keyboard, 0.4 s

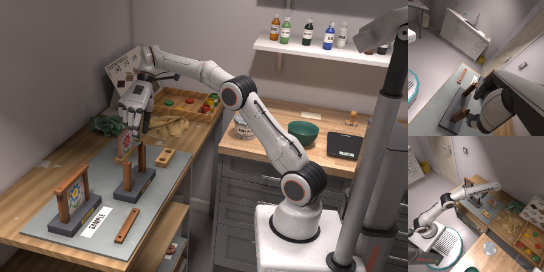R -197 762 1377, -1 100 -5, -32 -5 -95, 26, tips 21 33 177, 22 100 178, 9 61 105, -14 57 94, -30 55 84. Base. Camera 981, 3 48 87, 100 -6 0

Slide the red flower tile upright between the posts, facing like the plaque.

> z12 thumb 0 -11 2 index 0 13 2 middle 0 2 15
